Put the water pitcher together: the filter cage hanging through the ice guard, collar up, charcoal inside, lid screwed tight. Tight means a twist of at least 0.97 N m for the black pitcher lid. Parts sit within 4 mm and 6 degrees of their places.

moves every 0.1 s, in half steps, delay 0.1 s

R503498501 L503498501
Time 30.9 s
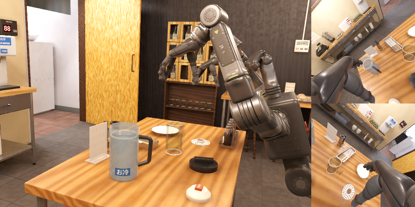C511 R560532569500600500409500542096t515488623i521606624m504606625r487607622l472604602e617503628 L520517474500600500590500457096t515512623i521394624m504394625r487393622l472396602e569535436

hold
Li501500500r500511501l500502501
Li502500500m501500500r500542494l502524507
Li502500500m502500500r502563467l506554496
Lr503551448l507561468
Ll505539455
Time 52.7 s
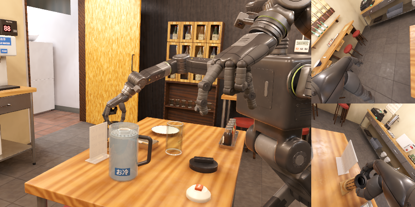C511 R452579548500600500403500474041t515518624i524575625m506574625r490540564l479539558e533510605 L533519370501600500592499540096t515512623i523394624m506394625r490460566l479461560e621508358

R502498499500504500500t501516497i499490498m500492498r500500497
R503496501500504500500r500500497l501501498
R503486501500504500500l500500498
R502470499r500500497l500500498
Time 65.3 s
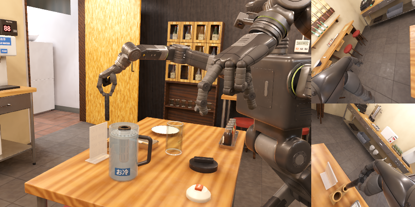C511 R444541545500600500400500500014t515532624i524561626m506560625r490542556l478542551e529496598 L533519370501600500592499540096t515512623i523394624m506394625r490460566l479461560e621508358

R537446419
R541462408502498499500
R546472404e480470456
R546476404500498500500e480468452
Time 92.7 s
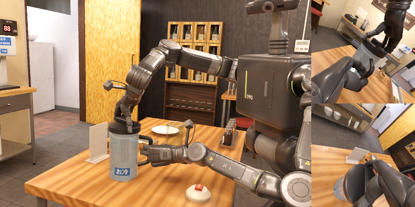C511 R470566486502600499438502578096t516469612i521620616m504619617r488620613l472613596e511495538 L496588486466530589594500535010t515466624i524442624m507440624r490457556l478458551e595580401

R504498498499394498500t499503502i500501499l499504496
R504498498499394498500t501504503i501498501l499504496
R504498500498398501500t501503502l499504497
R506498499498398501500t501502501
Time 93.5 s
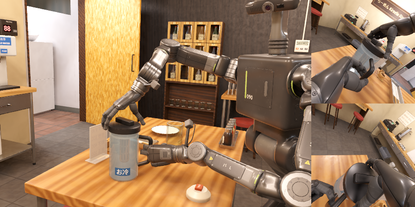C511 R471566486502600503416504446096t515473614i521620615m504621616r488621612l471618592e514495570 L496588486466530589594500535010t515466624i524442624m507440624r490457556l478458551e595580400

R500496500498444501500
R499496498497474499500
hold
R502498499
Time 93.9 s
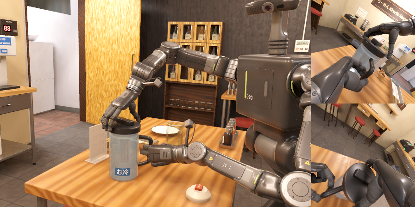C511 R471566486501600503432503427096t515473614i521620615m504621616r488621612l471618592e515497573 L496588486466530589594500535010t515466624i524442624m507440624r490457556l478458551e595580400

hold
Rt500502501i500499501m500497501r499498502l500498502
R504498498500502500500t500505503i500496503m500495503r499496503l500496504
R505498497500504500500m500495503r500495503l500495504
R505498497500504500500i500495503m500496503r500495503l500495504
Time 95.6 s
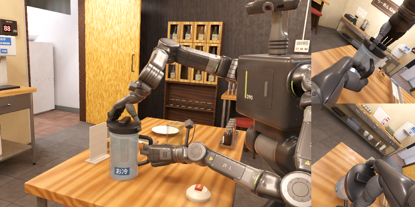C511 R470566485503600499418503558096t516482620i521612620m504612622r487608621l472605602e510495545 L496588486467530589594500535010t515465624i524442624m507440624r490457556l478458551e595580400

R503500501502612499500
R503500503502602499500
R503500503502582499500t497530505r501491502
R505502502502556499500t498515504i500490504m500492502r500496501
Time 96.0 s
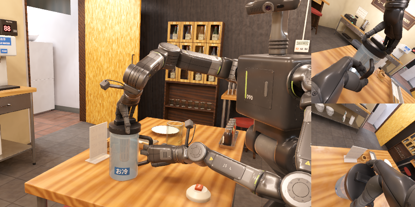C511 R470566486502600497476503597096t517482620i521612620m505613622r487609621l472605602e511501530 L497588486467530589594500535010t515465624i524442624m507440624r490457556l478458551e595580400

Rt499500500i500499500m500499500r499500500
R504502500500504500500t500500499i500501499m500501499r500501499l500501499
R503502501500496500500t499499499i500501499m499501499r500502499l500502499
R502500499502482499500t499499498i500501499m499502498r500502499l500503498
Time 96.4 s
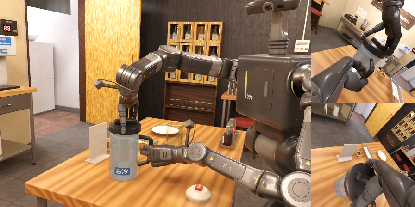C511 R470567486501600497485503599096t518480619i522615618m505615621r487610620l472606601e511502529 L497588486467530589594500535010t515465624i524442624m507440624r490457556l478458551e595580400

R502498499502458499500t499498498i500502499m499502498r500503499l500503498
R502496499500432500500t503492495i499507495m500507495r500510493l501507495
R504498498498410501500t499493496i499508494m500505496l501507494e497464556
R504498498498398501500t497496497i500505496l500507494
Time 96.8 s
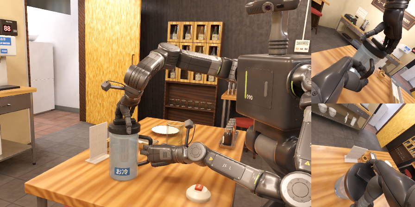C511 R470567485502600498444503583096t519473615i521621614m505620617r487619615l473612596e510498536 L496588486466530589594500535010t515465624i524442624m507440624r490457556l478458551e595580401

R504496500500394500500t497500499i500500501l499505495
R504496500500392500500i500497502
R504498500500392500500 Lt507467484m498516492
R504498500498394501500t500499500l500500501
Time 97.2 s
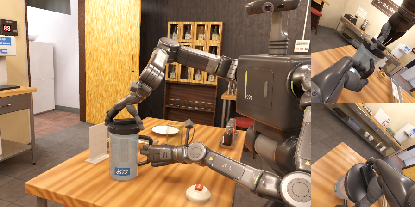C511 R471567485503600501402503520096t515474614i521620615m504621616r487621613l472617592e511494554 L496588486466530589594500535010t515465624i524442624m508440624r490457556l478458551e595580400

R504498500497394499500l500501500
R503498501497398499500
R503498501498406501500e514504558 Le501498502
R503498501498414501500
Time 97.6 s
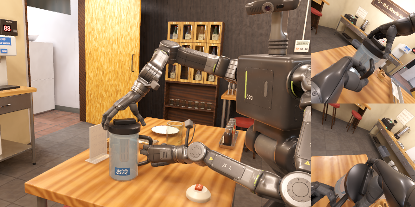C511 R472567485502600503414503449096t515473614i521620615m504621616r487621613l472618591e514495570 L496588486466530589594500535010t516465624i524442624m508440624r490457556l478458551e595580400

R502496499498424501500
R500498500499436498500
R498496501499462498500
hold
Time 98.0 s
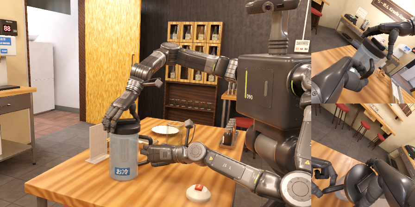C511 R472567485501600503445503416096t515473614i521620615m504621616r487621613l472618591e514498574 L496588486466530589594500535010t516465624i524442624m508440624r490457556l478458551e595580401

hold
hold
R503498501500502500500t500505503i500497503m500496504r500495504l500495505
R502498504500504500500
R502498504500506500500t500505503i500497503m500495504r500494504l500495504
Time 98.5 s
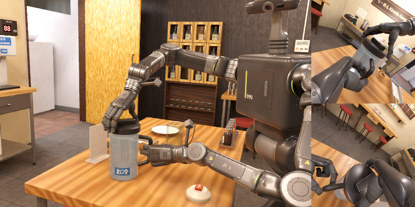C511 R472567486501600503445503416096t515475616i521619616m504619618r487619615l472615594e515498574 L496588486466530589594500535010t516465624i524442624m508440624r490457556l478458551e595580401

R501498502500506500500i500495503m499494503r500494504l500495504
R502498499501506502500i500494504m499494504r500494503l500495503
R502498499501510502500t500497498i500494503m500494503r500494503l500495504
R504498498500532500500t500498498i500499500m500499500l500496503e499496494
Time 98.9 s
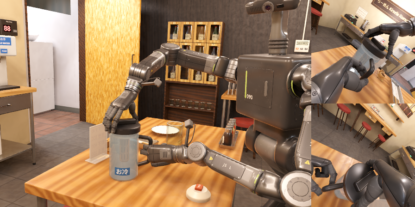C511 R471567486501600503441503419096t515478618i521614620m504613623r487611619l472609599e515498574 L496588486466530589594500535010t516465624i524442624m508440624r490457556l478458551e595580401

R503500501500558500500t501513505i500494502m500497500
R500500500500574500500t501527508i500488503m500493500
R499498498500580500500t502536508i499481505m500488502
R499498498500582500500r500493502 Lt508467484i497515494m497517492
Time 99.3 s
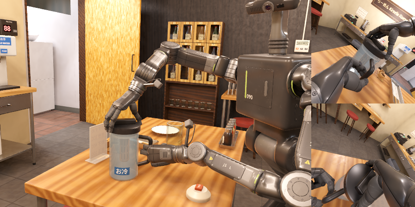C511 R471567486502600502414503449096t515481619i522611620m504612622r487609620l472606601e514495569 L496588486466530589594500535010t516465624i524442624m508440624r490457556l478458551e595580400

R499498498501580502500t500532506i498481505m500487502
R499498498501570502500m500486502r501492502
R499498498501556502500t499531505 Lm500516492
R500498500501548502500
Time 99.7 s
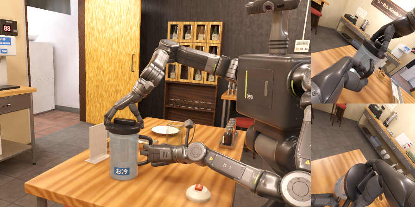C511 R471567486503600501400503499096t515481620i521611620m504612622r487608621l472606601e511494559 L496587486467530589594500535010t515465624i524441625m505440625r490457556l478458551e595580400

R500500500501546502500
R500500500499546503500 Li497516493m498517491
R502500499501544502500
R501500502501544502500t499529504m501486502
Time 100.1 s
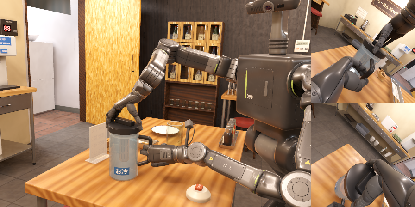C511 R471567486504600499405504531096t515482620i521611620m504612622r487609621l472606601e510495552 L496588486466530589594500535010t516465624i524441625m508440624r490457556l478458551e595580401

R501500502502544504500
R501500502502546504500
R503500501503544501500t497528504i498479505m501485502e500498453
R501500502503544501500
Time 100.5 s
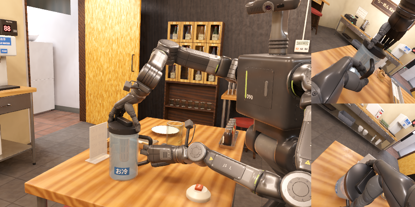C511 R471567486504600498420504560096t516482621i521612620m504613622r487609620l472606601e510496544 L496588486466530589594500535010t516465624i524441625m509440624r490457556l478458551e595580400

R501500502503544503500
R503500501502546504500t497527504m502484502r501491502
R503500501502546504500
R502500504503544501500
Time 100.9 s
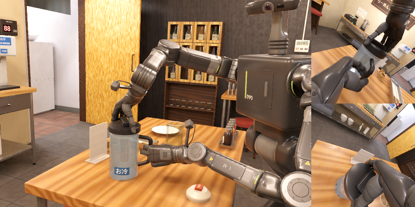C511 R470567486503600497443504582096t516482621i522612620m504613622r487609620l472606601e510497537 L496588486466530589594500535010t516465624i524441625m509440624r490457556l478458551e595580400

R503500501503544501500t496526504m501484503
R503500501503544501500
R503500501503544501500
R503500503503544501500
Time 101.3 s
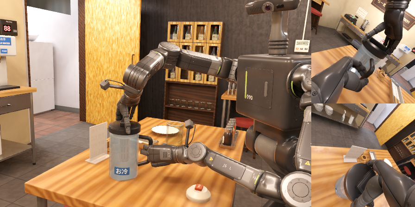C511 R470567486502600497471503596096t515482620i522612620m504612622r487609620l472606601e511500531 L497588486466530589594500535010t516465624i524441625m509440624r490457556l478458551e595580400

R503500503503544501500t496525504i498478505
R503500501502532499500
hold
Rt502523504m500483502 Li497515494m496518491
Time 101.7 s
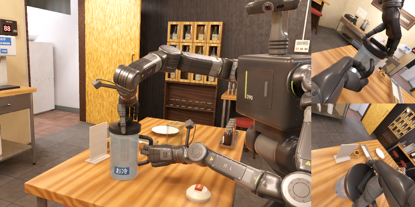C511 R470567487501600497496503600096t511482620i523611620m506613622r488610620l472606601e511503527 L497588485466530589594500535009t516465624i524442625m509440624r490457556l478458551e595580400

hold
Rt504523504i496479505 Lm498517492
R501498502500500500500 Lm504513495
Rt505523504r499490503
